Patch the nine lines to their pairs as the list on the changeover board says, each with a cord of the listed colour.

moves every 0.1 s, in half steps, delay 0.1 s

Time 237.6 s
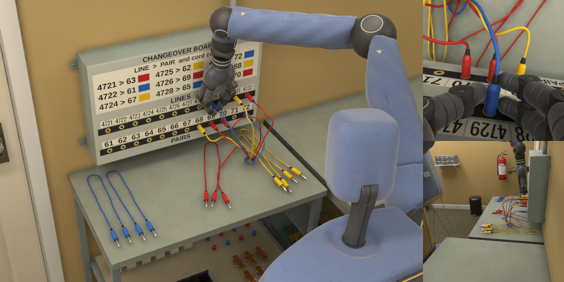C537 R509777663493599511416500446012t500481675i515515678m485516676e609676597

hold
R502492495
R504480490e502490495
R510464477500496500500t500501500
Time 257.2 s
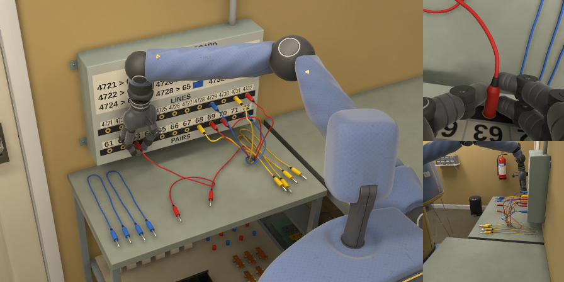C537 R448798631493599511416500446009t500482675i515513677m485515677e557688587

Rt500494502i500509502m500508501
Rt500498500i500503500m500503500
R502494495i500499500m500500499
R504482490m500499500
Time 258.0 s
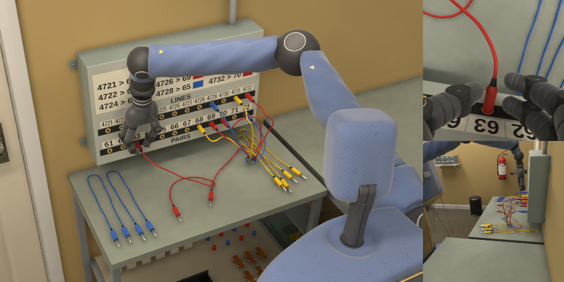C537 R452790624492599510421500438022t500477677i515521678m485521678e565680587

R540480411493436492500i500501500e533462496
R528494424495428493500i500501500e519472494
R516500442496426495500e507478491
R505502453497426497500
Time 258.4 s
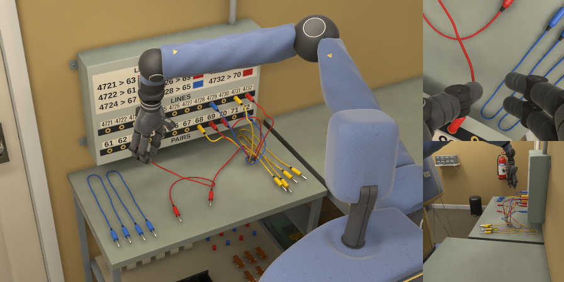C537 R459787606493600504460501409024t500476677i515522678m485523678e571671586

R503504460499426496500
R502504462499426498500
R499504464499426498500e489480483
R501504465499426498500e484478481
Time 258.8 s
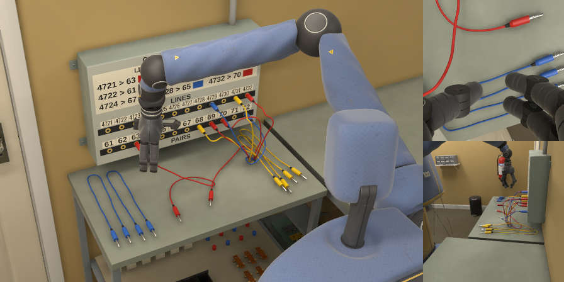C537 R459788598494600499516500401024t500476677i515522678m485523678e570666582

R499504466499428498500e484480481
R501504465500428500500e483480479
R501504465500428500500e482480477
R499502466500426500500e479480474
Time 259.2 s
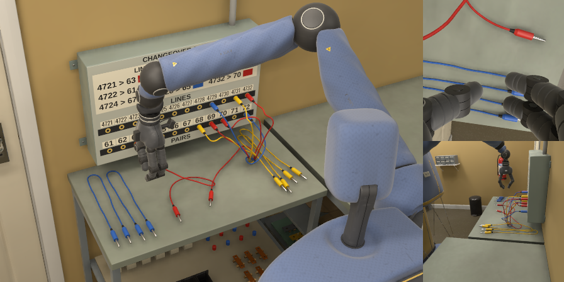C537 R460790591496600497566500425024t500476677i515522678m485523678e567660577

R499504466500426500500e476480473
R499504464500426500500e476482473
R500506463502428499500e481500490
R500514463502428499500e481506495
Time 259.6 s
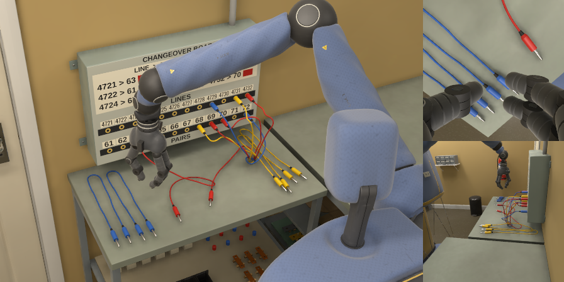C537 R460791583499600495596500473024t500476677i515522678m485523678e563656571

R501520465500428500500e478502487
R499528466500432500500e478516498
R500532468500438500500e477522503
R499530477500454500500
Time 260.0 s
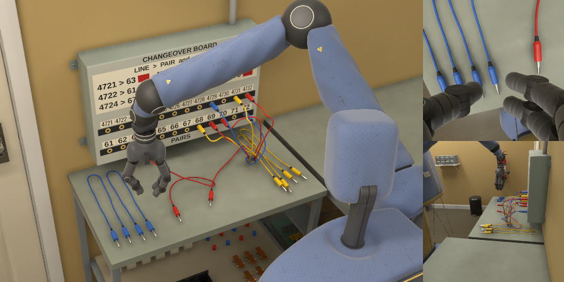C537 R460797576501600496597500526024t500476677i515522678m485523678e559657570

R500524485500470500500
R501512491500486500500
R500502494500496500500
hold
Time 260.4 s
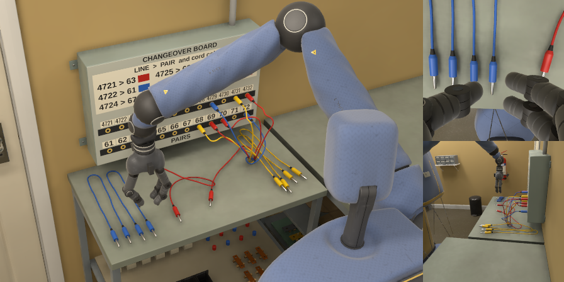C537 R460801573502600496590500544024t500476677i515522678m485523678e557658569

R499498498
R499500498t500503500i500497500m500497500
R500512496t500504499i500497499m500497499
R501528493501500502500t500502500i500497500m500497500
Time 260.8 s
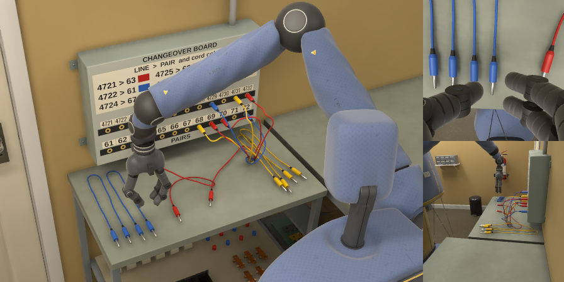C537 R460803573502600496590500545020t500478676i515521678m485521678e556659570

R501548491503498503500t500504499i500496499m500496499e497550536
R501564491504498505500t500499500i500501500m500501500e496566545
R503572492t500499500i500500501m500500501
R501564493501500504500t500499501i500501501m500501501
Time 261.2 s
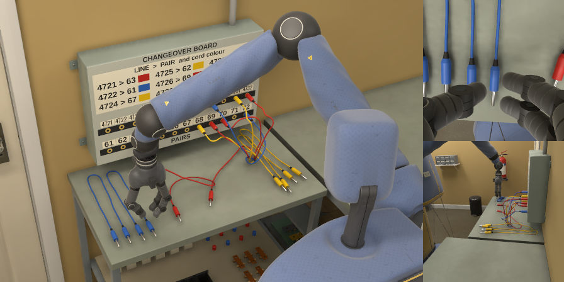C537 R460816572499600498589502545018t500479676i515519678m485520678e555669577

R501546493
R500530496
R499520498
R499516498
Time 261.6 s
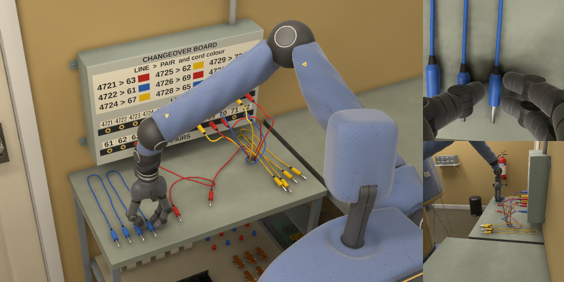C537 R460825572498600498589502545017t500479677i515519678m485519678e554675579

hold
R499510496t500505500i500496500m500496500
Rt500506500m500495500
Ri500495500
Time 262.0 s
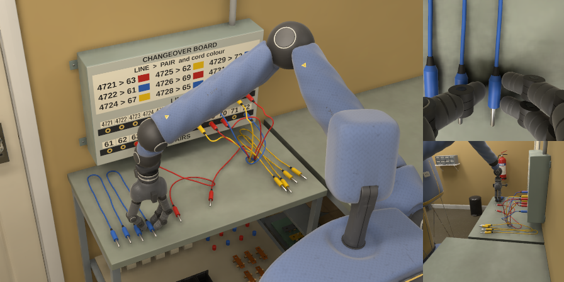C537 R460825571498600498589503545013t500482677i515517678m485517678e553675579

Rt500506499i500496500m500495500
R504510499t500503499i500499500m500499500
Rt500509496i500495498m500495498
Rt500514494i500492497m500491497
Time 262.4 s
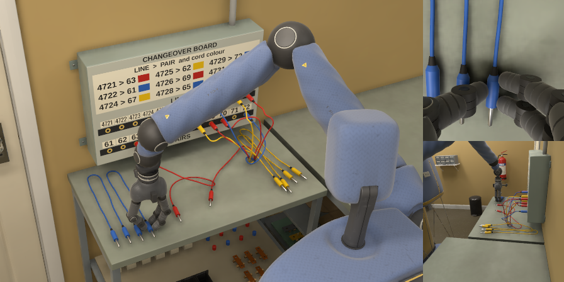C537 R460825572498600498589503546009t500483677i515515678m485515678e554675579

Rt500515493i500491496m500490496
hold
Rt500514494
Ri500491497
R501506497
R501504497
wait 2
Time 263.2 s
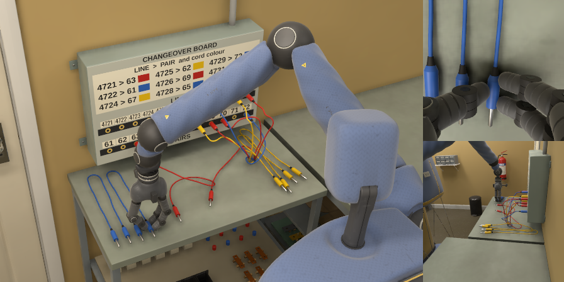C537 R460825572498600498589503546008t500484676i515514677m485514677e554675579

hold
R501492497501500497500t500515494i500490496m500489496
R499482496i500489496
R489472494501500497500
R480468488
R467478483501502497500
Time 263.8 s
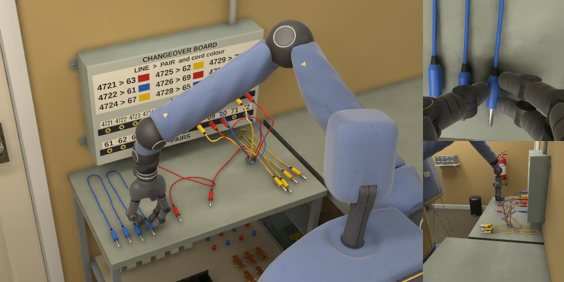C537 R459821571500600499589501546007t500485676i515515677m485514677e552672576

R460494481
R469506487502502499500
R482510492t500511496i500491497m500491497
R494504496t500504499i500497499m500497499
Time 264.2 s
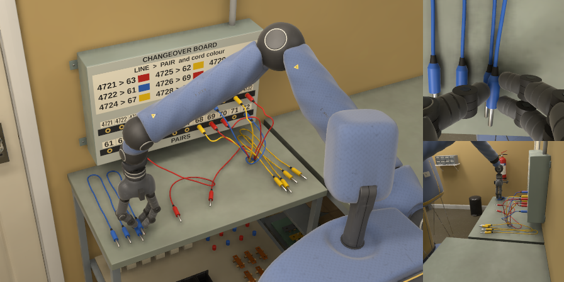C537 R452820568501600499590500544007t500485676i515515677m485514677e546674573

Rt500499500i500501500m500501500
R499498498t500498500i500502500m500502500
Rt500497500i500503500m500503500
hold
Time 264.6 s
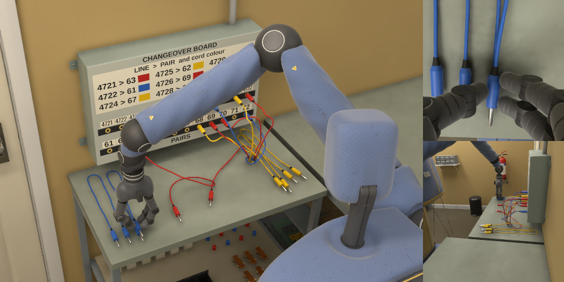C537 R451821568500600500590500544012t500482677i515517678m485516678e546674573

hold
Rt500499500m500501500
R499498498498500501500t500499500i500501500m500501500
R497502499492496497500t500499500m500501500
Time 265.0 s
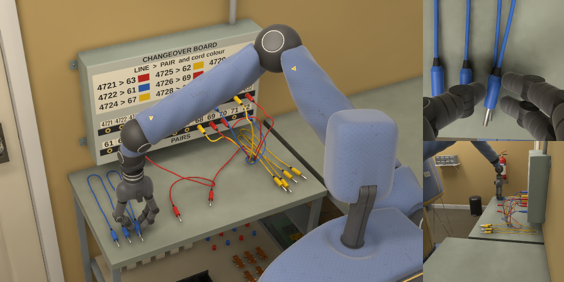C537 R451821568500600499590500544015t500480677i515518678m485518678e546675574

R497508499489492494500t500499500m500501500
R497506499491494495500
Rt500505500i500497500m500496500
Ri500496500
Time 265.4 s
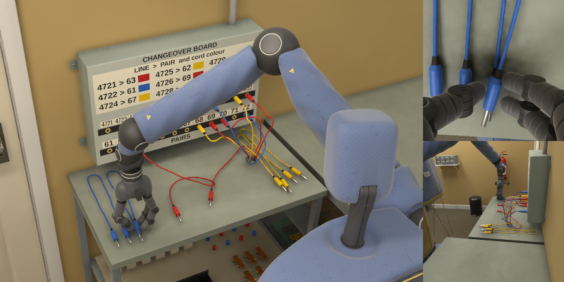C537 R451822568504600493588500548017t500480677i515519678m485519678e544677574

Rt500505500m500496500
Rt500501500i500501500m500501500
Rt500507497i500496498m500496498
Rt500513494i500491496m500491496
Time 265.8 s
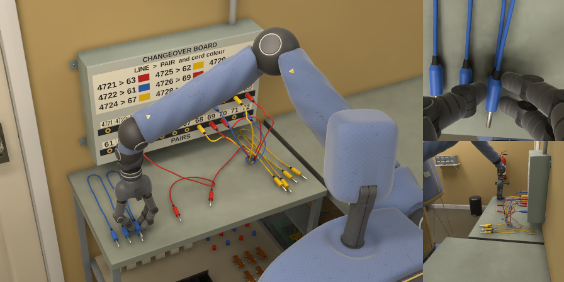C537 R451822568504600493588500548012t500483677i515518678m485517678e544677574

Rt500517492i500487495m500487495
Rt500515493
R499496498
R499484498500504500500
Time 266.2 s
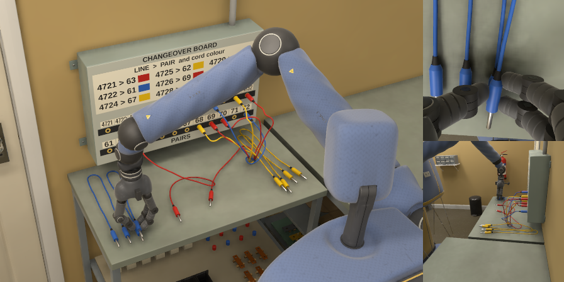C537 R451822568504600493588500548009t500485676i515517677m485516677e544677574

R500466500500508500500
R504442509500518500500e518472497
R509424522500528500500e530466501
R516416545500542500500e545474515
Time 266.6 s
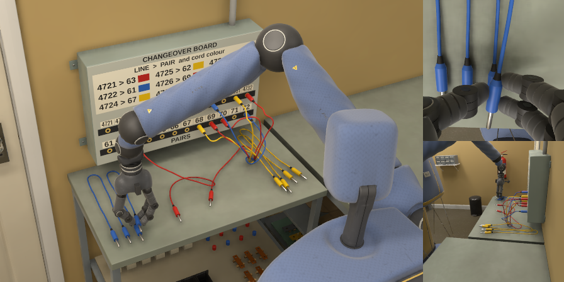C537 R452813570503600493592500538009t500485676i515517677m485516677e550670574

R520418567500554500500
R525422580500560500500
R528432581500562500500
R528444571502566499500
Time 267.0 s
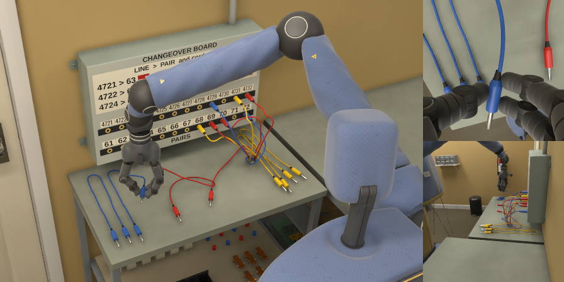C537 R457796586499600492600501497009t500485676i515517677m485516677e564667580

R527458558501568497500
R524474544499568498500
R522488534500568500500
R522494528502568499500e532524526
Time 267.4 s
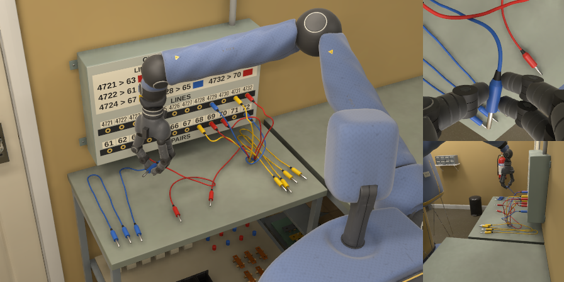C537 R463788599495600493585500447009t500485676i515517677m485516677e574670586

R523494525502568499500e528520521
R522494523502570499500e529524523
R521496526500570500500e529526523
R521496526500570500500
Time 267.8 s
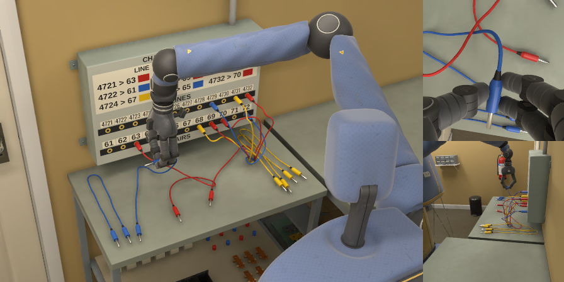C537 R468787605493600497546500411009t500485676i515517677m485516677e582674591

R523496525502570499500
R523496525502568499500
R521496526500568500500
R521494526500570500500e514514509
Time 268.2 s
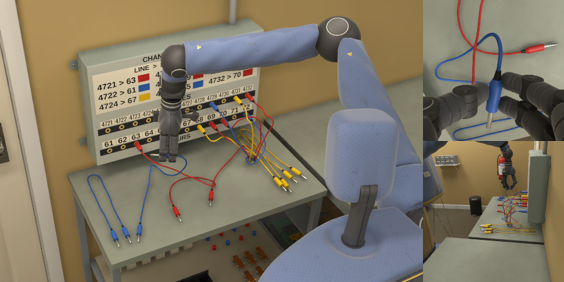C537 R474787612492600501494500400009t500485676i515517677m485516677e588679595

R519498527500570500500e506492498
R513504533500570500500e495496498
R504512542502568499500
R489528554501564497500
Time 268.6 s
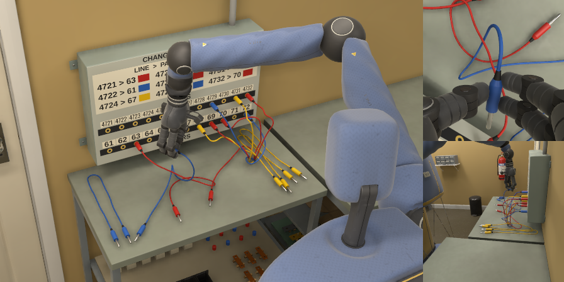C537 R477788619493600504443500418009t500485676i515517677m485516677e588679595

R479538560499558498500e449538501
R477536550500544500500e450518492
R483522533502526499500e465512493
R490508513503512501500e480510497
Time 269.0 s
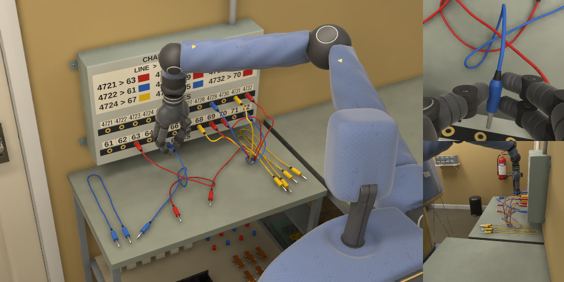C537 R474796632497600505416500445009t500485676i515517677m485516677e579684595

Re494506500
hold
hold
R496498506499498498500
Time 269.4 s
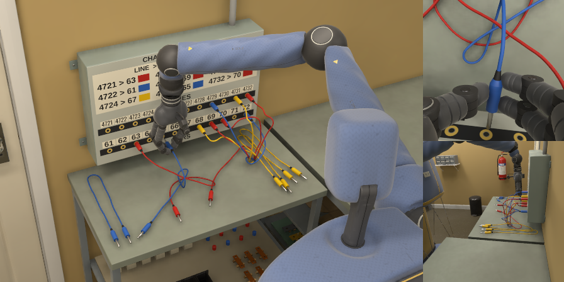C537 R473796633496600506415500448009t500485676i515517677m485516677e578684594

R493500514497498497500
R491500514
R492498512
R494494513
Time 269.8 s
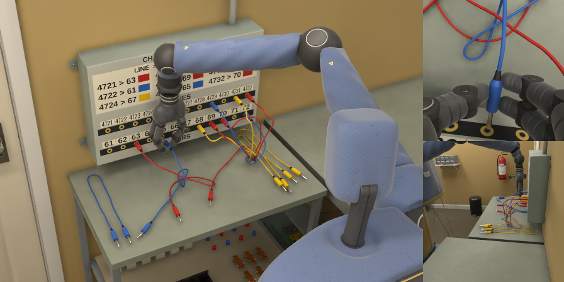C537 R471797636497600504415500447009t500485676i515517677m485516677e575685594

R494494513
R492498512
R491498510
R494498507
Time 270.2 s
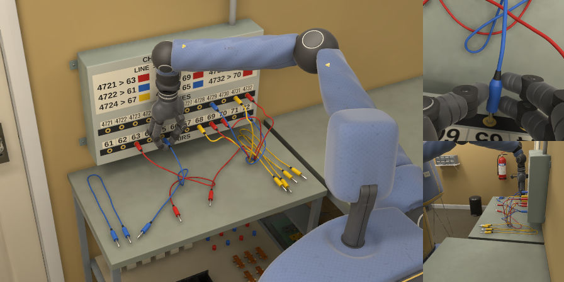C537 R470797639497600504415500447009t500485676i515517677m485515677e572686593

hold
hold
hold
R500498496503500503500t500507497i500494498m500494498
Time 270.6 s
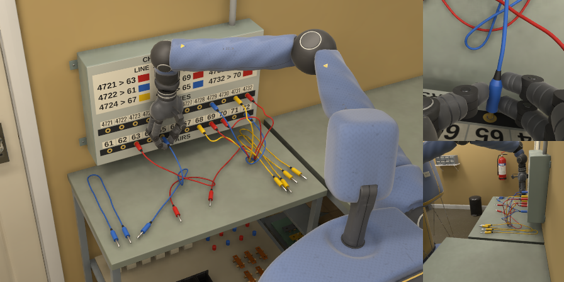C537 R470797640497600504415500447009t500485676i515517677m485515677e572687593

R501498491509500505500t500501500i500499500m500499500
R502500488509498505500t500499500i500502500m500501500
R503498486509498505500t500498500i500503500m500503500
R502498488
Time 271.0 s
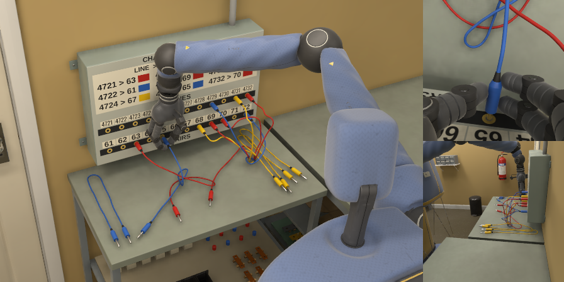C537 R470797639494599511416500446013t500483676i515518677m485517678e578685595

Ri500501500
Ri500499500m500500499
Ri500496500m500496500
Ri500496501m500497501
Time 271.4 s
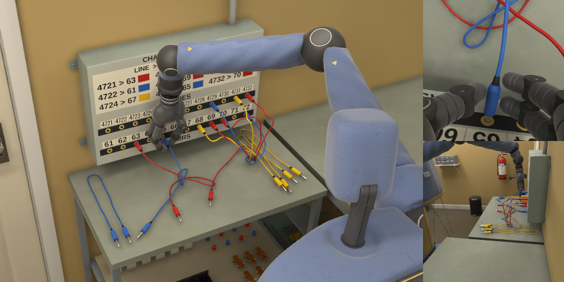C537 R470797638493599511416500446014t500481676i515518677m485518677e578685595

Ri500496501m500497501
Ri500496500m500496500
Ri500494500m500495500
Ri500494500m500500499
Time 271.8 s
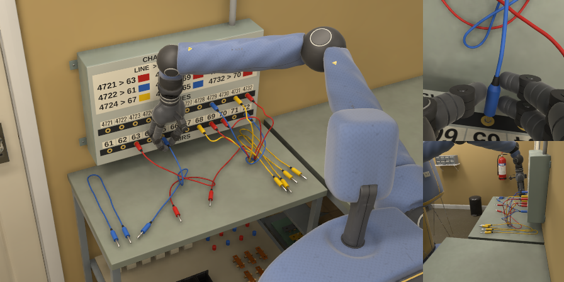C537 R470797638493599511416500446011t500481676i515514678m485515678e578685595

Rt500507498i500495498m500495498
Rt500522490i500485493m500484493
Rt500534481i500476486m500474487
Rt500528485i500480489m500478490
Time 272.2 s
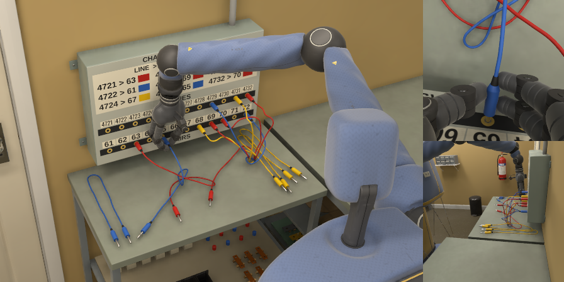C537 R470797638493599511416500446006t500483676i515511678m485513677e578685595

Rt500527487i500480490
Rt500526487
R497496499
R496496506
R492496512t500528486i500478490m500477490
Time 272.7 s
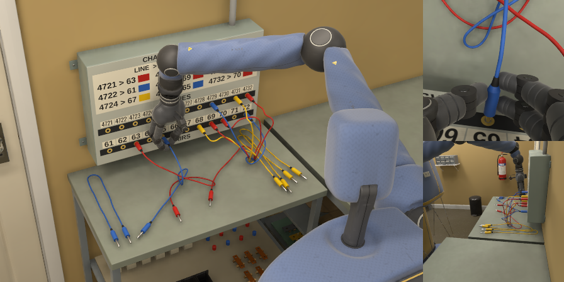C537 R470797638493599511416500446006t500484675i515511677m485513677e578686595

R489494515t500531483i500475488m500474488
R488494518t500535480i500472486m500472486
R487496522t500536478i500471484m500470484
R488494518m500470485
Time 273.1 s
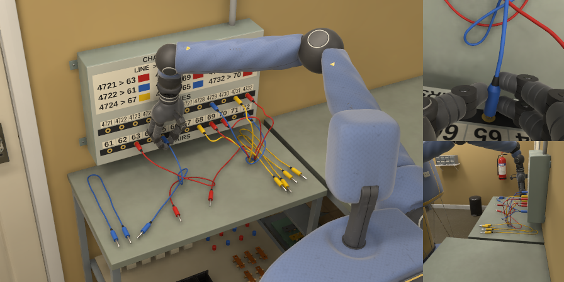C537 R469797640494599511416500446006t500484675i515512677m485513677e575687594

hold
hold
R495494504t500535479i500472485m500471485
R497494499t500527486i500480490m500478490
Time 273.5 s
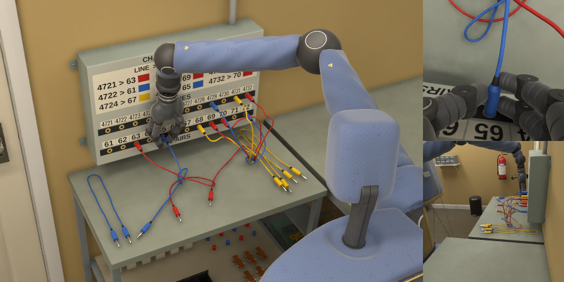C537 R469797641494599511416500446006t500484675i515512677m485513677e575687594

Rt500508496i500496497m500495497
Rt500495501i500508500m500506500
Rt500493502i500510501m500508501
R497494499t500493502i500510501m500508501
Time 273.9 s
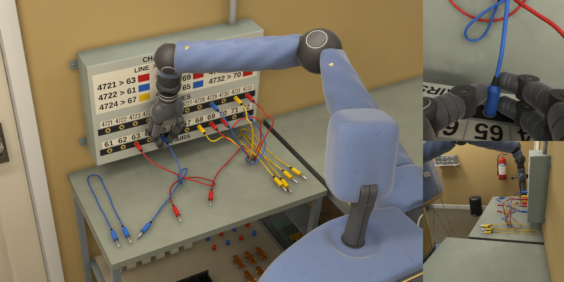C537 R469797641493599511416500446012t500482676i515515677m485516677e575687594

Ri500505501m500505501
R500494496t500499500i500501500m500501500
R503480490
R508462482500496500500i500499500
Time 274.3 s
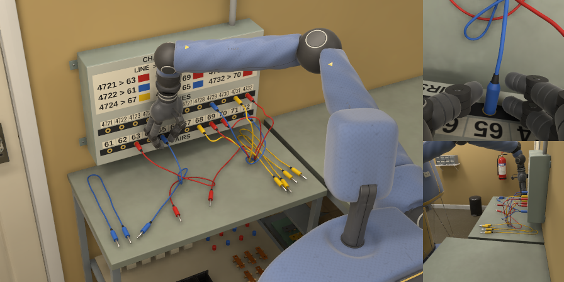C537 R469797641493599511416500446023t500477677i515522678m485522678e576686594

R518440463500488500500t500501500e525460492
R528424446497480499500t500499500i500501500m500501500e533444487
R537412431496468495500
R546416426493456494500
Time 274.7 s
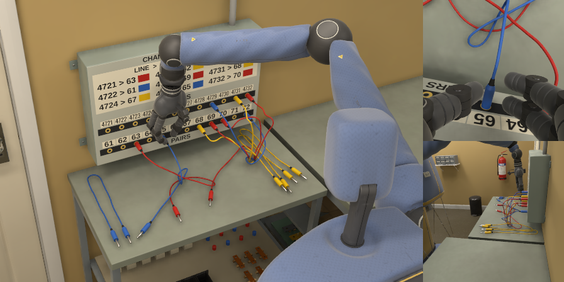C537 R473783632492599510423500437023t500477677i515522678m485522678e585673591

R561432437493442494500
R575450455495430493500
R584472478496426495500e570462492
R586490494497426497500
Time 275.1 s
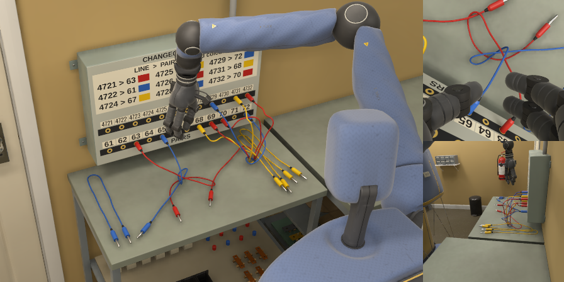C537 R488770620493600504459501409024t500476677i515523678m485522678e601662589

R587500502499426496500
R586502505499426496500
R584502505499426498500e562482493
R586502505499426498500e566496499
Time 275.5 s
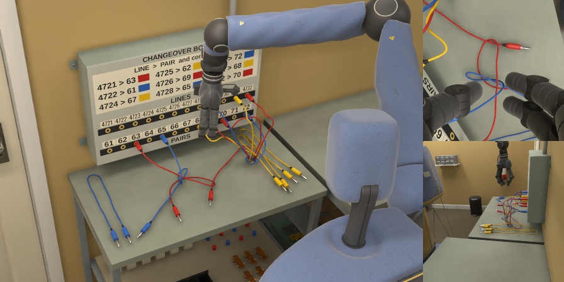C537 R507770621493600499515500401024t500476677i515523678m485522678e618657587

R588500504499426498500e568512508
R587502506499426498500
R584502505501426497500
R583500504501426497500e559508498
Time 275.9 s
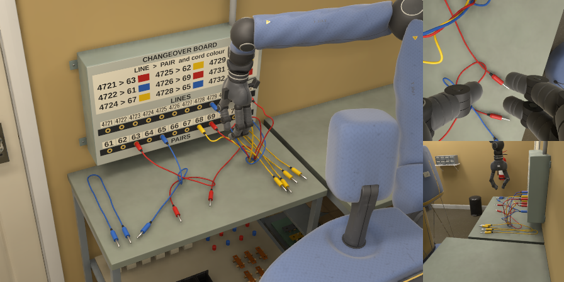C537 R527771623495600496566500425024t500476677i515523678m485522678e633657586

R583500504501426497500e563516501
R587504506501426497500e557504492
R586512505501426497500e553498487
R583526504499426498500e560526504
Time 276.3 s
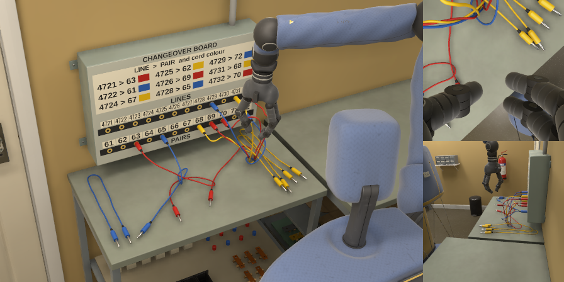C537 R546772624498600496596501473024t500476677i515523678m485522678e648658584

R577556504499432498500e558548516
R569586505502442499500e547554520
R553596503502454499500e540572529
R539590500500466500500e529572529
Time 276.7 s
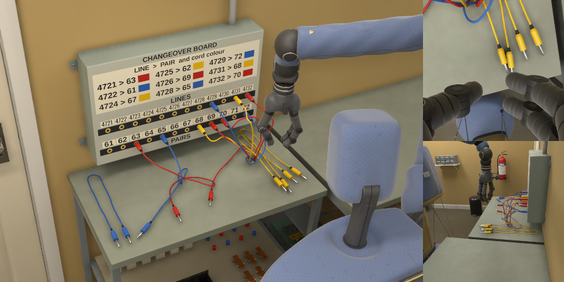C537 R563787626501600496598500521024t500476677i515523678m485522678e660670588

R525568499500478500500e516550519
R516542498502488499500e513542516
R507516497502494499500e509530512
R503504497
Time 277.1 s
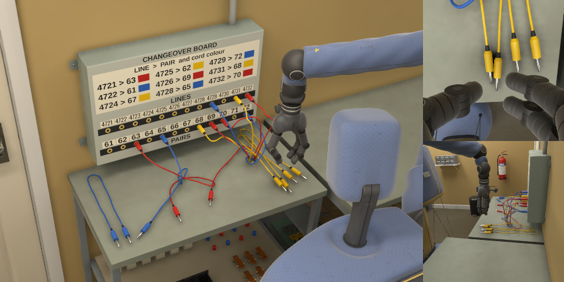C537 R568801626502600496593500536024t500476677i515523678m485522678e663678591

hold
hold
R499512498t500506500i500495500m500495500
R502530499501500502500
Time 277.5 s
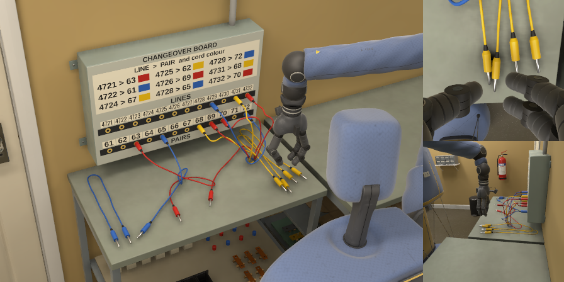C537 R568803626502600496593500536023t500477677i515522678m485522678e663679592

R506550500504500505500t500506500i500495500m500495500e526560516
R509562501504502505500t500506500i500495500m500495500e531572518
R509562501i500495500m500495500
R504552499503500501500t500502499i500498499m500499499
